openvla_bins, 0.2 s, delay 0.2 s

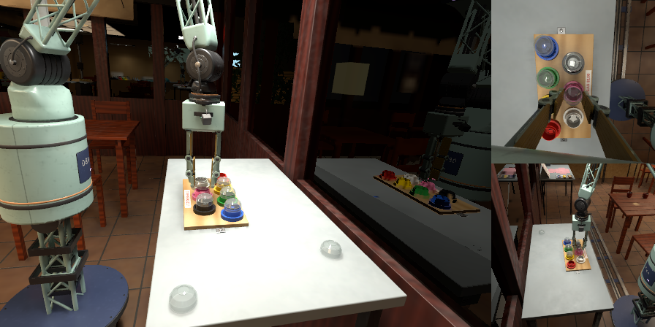R -135 49 855, -7 95 31, -99 -4 -10, 48. Base. Camera 385, 7 -95 -31

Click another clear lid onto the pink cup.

128 132 128 128 128 128 56 128 128 128
